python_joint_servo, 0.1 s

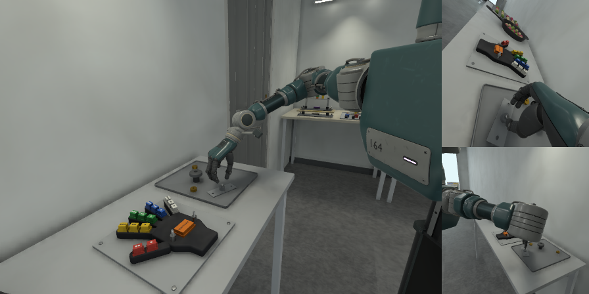R joints 77 98 -101 118 94 -30 -21, 401 -343 60, 3 2 -100, 84 55 4, 30, tips 15 24 125, 24 69 125, 6 69 125, -10 40 66, -21 39 59. Torso joints 723. Base. Camera 385 355 407, 2 -95 -31, -100 -1 -3
arm.servo_j([1.348, 1.706, -1.769, 2.057, 1.635, -0.525, -0.364])
arm.gripper.move(0.030)
arm.move_thumb(0.015, 0.024, 0.125)
arm.move_index(0.024, 0.069, 0.125)
arm.move_middle(0.006, 0.069, 0.125)
arm.move_ring(-0.010, 0.040, 0.066)
arm.move_little(-0.021, 0.039, 0.059)
torso.move(0.723)
base.move(0.000, 0.000, 0.000)

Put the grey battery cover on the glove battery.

arm.servo_j([1.330, 1.692, -1.796, 2.018, 1.727, -0.496, -0.502])
arm.gripper.move(0.029)
arm.move_index(0.023, 0.069, 0.125)
arm.move_middle(0.006, 0.070, 0.125)
arm.move_little(-0.021, 0.039, 0.060)
